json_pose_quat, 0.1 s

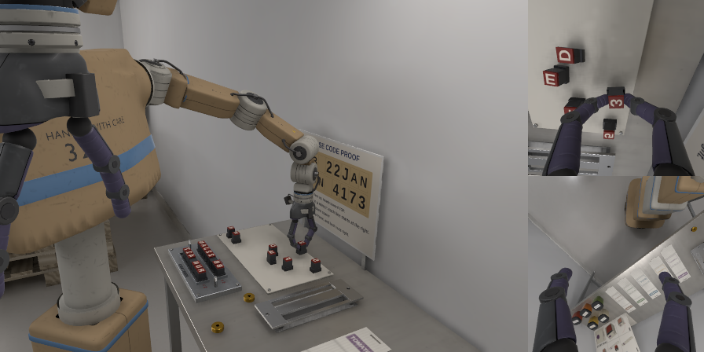R 339 -371 481, 0 0 -100, 0 100 0, 126, tips 0 -74 146, 0 74 147. L 385 497 49, 0 0 -100, 61 79 0, 17, tips 0 17 145, 0 -16 146. Base. Camera 580 -618 630, -26 92 -30, 96 28 0
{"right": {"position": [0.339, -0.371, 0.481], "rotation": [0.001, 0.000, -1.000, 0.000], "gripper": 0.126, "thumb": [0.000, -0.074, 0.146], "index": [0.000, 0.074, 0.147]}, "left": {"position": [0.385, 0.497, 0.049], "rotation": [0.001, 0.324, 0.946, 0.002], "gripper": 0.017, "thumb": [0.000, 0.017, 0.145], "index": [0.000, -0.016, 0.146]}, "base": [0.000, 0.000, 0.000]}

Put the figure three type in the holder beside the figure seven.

{"right": {"position": [0.338, -0.371, 0.481]}, "left": {"position": [0.375, 0.494, 0.085], "rotation": [0.000, 0.329, 0.944, 0.001], "gripper": 0.002, "thumb": [0.000, 0.005, 0.141], "index": [0.000, 0.001, 0.138]}}
